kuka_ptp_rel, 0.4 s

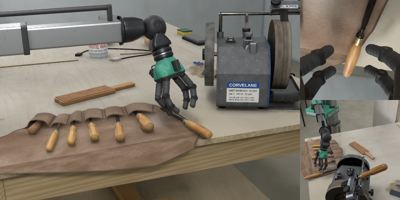R joints -44 239 239 -22 -79 -19, 838 632 66, 39 -12 -91, 41 91 5, 46, tips 18 -31 146, 18 31 146, -18 30 146, -18 -31 146. Torso joints 820. Camera 1333 -482 506, -45 83 -32, 89 46 -3

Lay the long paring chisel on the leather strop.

PTP_REL {A1 3.48, A2 24.0, A3 24.0, A4 2.35, A5 -3.76, A6 7.62}
GRIP(46.2)
